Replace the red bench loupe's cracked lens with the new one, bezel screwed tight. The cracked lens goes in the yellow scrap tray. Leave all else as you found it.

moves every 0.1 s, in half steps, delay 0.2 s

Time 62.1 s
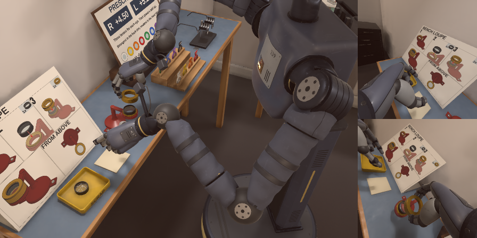C544 R460691473488599496403487480052t514512624i524579625m507578626r490543556l478542551e504615554 L447690421447565554571500570040t515491624i516415625m506457574r490460566l479461559e546694364

R501518502 L494496480
R501504502
hold
hold
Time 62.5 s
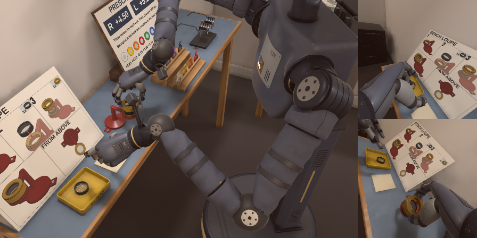C544 R460697471488599496403488477052t514512624i524579625m507578626r490543556l478542551e502619551 L444689411444564553569500573040t515491624i515415625m506457574r490460566l479461559e547692359

R500508500 L500500500
R499518498
R501520497
R500514500
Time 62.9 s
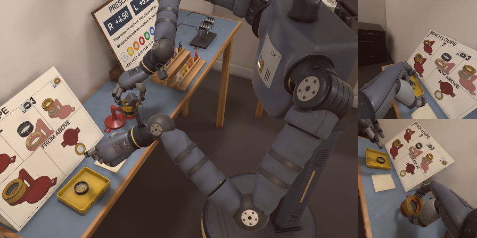C544 R460699471488599496403488478052t514512624i524579625m507578626r490543556l478542551e502620551 L444689411444564553569500573040t515491624i515415625m506457574r490460566l479461559e547692359

R497508499
R494502499
R494502499503500493500
R496504498506500487500
